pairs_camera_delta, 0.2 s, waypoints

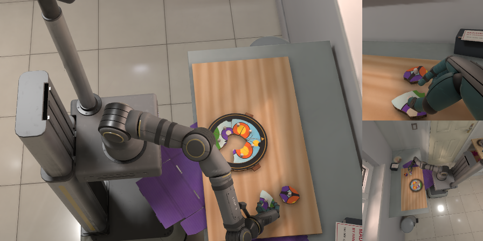R 289 278 1724, 5 -38 93, 100 3 -4, 16, tips 13 20 104, 12 59 106, 5 37 62. Base. Camera 2503, -3 -44 -90

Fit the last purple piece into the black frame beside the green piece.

position x=+4 y=+6 z=+0 rotation rx=+0.0 ry=-0.4 rz=-0.8 thumb thumb_x=+0 thumb_y=+0 thumb_z=+0 index index_x=+0 index_y=+0 index_z=+0 middle middle_x=+0 middle_y=+0 middle_z=+0 | base forward=+0 left=+0 turn_left=+0.0
